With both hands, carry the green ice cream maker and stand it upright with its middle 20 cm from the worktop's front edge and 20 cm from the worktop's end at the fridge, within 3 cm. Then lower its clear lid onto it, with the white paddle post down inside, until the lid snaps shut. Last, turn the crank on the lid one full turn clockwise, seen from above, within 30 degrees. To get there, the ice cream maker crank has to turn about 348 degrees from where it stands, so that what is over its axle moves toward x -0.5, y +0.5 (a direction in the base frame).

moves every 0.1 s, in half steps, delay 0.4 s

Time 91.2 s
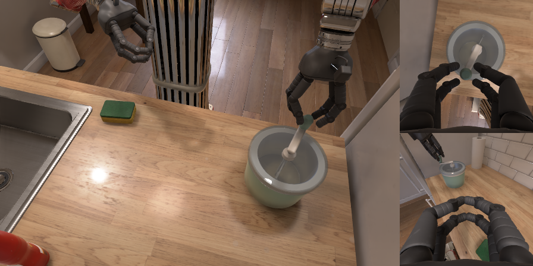C554 R469600381561547436428500431000t518493642i518502642m482505642r482495642e388611475 L562608341496593463401500512025t518521647i518479647m482480647r482520646e605579429

Lt500499500m500501500
Rt500513494i500483490m500482490r500517490 Lt500496500i500504500m500504500r500496500
Rt500526485i500467475m500466476r500534476 Lt500495500i500505500m500505500r500495500
Rt500528482i500463469m500463470r500538470 Lt500495500i500505500m500505500
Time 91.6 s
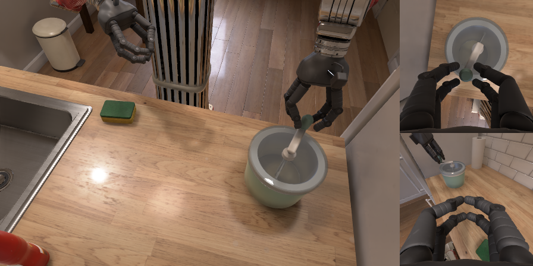C554 R469600381561547436428500431001t518488644i518505645m482508644r482492644e388611475 L562610341496593463401500512025t518521647i518479647m482480647r482520646e605580430

Rt500520488i500473479m500472480r500529480 Lt500495500i500505500m500506500r500495500
Rt500513492i500481487m500480488r500520487 Lt500495500i500505500m500506500r500495500
Rt500506497i500489494m500489495r500511494 Lt500495500i500505500m500506500r500495500
Rt500499500i500499500m500499500r500502500 Lt500495500i500505500m500506500r500495500
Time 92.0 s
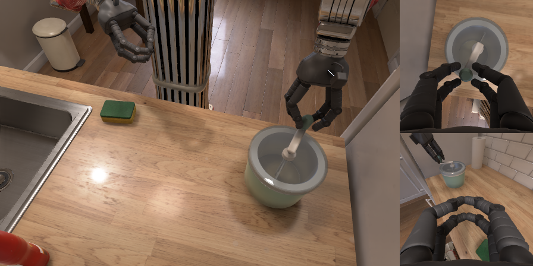C554 R469600381561547436428500431000t518493642i518502642m482504642r482495642e388611475 L562610341496593463401500512017t518516647i518483647m482484647r482516647e605580430

Rt500494502i500506503m500506503r500495503 Lt500495500i500506500m500506500r500495500
Rm500505502r500496502 Lt500499500i500501500m500506500r500495500
Lr500495500
Rt500513494i500483490m500482490r500518490 Lt500496498i500506497m500504498r500497498
